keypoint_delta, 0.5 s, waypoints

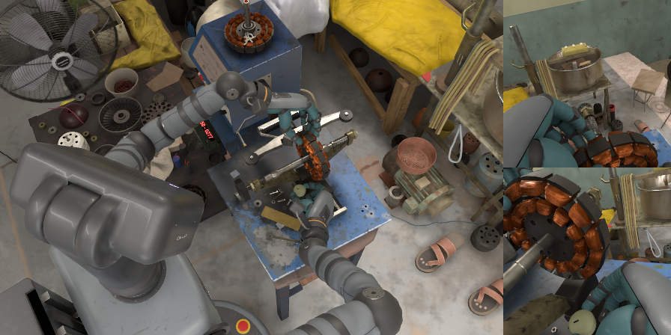R 57 1018 506, -47 59 66, 81 0 59, 14, tips 15 27 125, 15 69 126, 6 43 74, -10 40 66, -21 39 59. L 69 874 579, 34 86 -37, -87 14 -47, 25, tips 16 -28 124, 21 -68 126, 4 -68 126, -12 -66 121, -27 -64 109. Camera 1747, -6 87 49, 100 7 0

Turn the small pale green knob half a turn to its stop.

R453505481594489558578489524t506543479i508457478m500500495r500500495l501500497 L499500500514497506488501492t500470489i499520494m500511496r501504499l500500500
